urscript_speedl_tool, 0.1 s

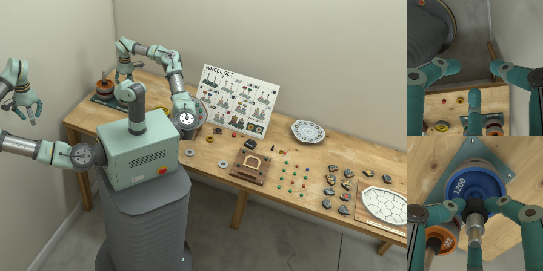R -299 1263 1638, 0 100 0, -20 0 -98, 26, tips 0 -21 146, 18 10 146, -19 10 146. L -607 1098 1153, 0 100 0, -100 0 0, 42, tips 0 29 146, 25 -15 147, -25 -15 147. Base. Camera 1409, 7 70 71, 100 -10 0

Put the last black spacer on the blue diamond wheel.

speedl(in_tool([0.010, 0.001, 0.044, 0.00, 0.00, 0.00]), a=5) # right
rq_move(234) # right
set_thumb([0.000, 0.000, 0.000]) # right
set_index([0.000, 0.000, 0.000]) # right
set_middle([0.000, 0.000, 0.000]) # right
speedl(in_tool([0.000, 0.000, 0.000, 0.00, 0.00, 0.00]), a=5) # left
rq_move(181) # left
set_thumb([0.000, 0.000, 0.000]) # left
set_index([0.000, 0.000, 0.000]) # left
set_middle([0.000, 0.000, 0.000]) # left
set_base([0.000, 0.000, 0.00])
